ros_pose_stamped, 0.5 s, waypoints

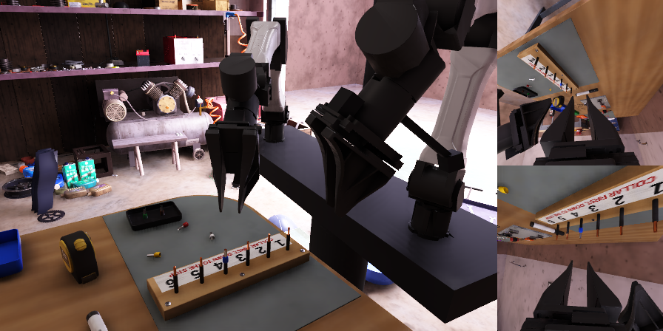R 433 232 118, 47 76 -44, -85 53 1, 26. L 341 368 166, 57 -14 -81, 21 98 -2, 22. Camera 621 687 382, -40 -84 -38, -90 43 1
right_pose: {position: {x: 0.4334, y: 0.2323, z: 0.1184}, orientation: {x: -0.407, y: 0.744, z: 0.262, w: 0.460}}
right_gripper: {position: 0.0257}
left_pose: {position: {x: 0.3406, y: 0.3676, z: 0.1664}, orientation: {x: 0.098, y: 0.946, z: -0.043, w: 0.306}}
left_gripper: {position: 0.0222}

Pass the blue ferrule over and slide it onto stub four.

finished: true
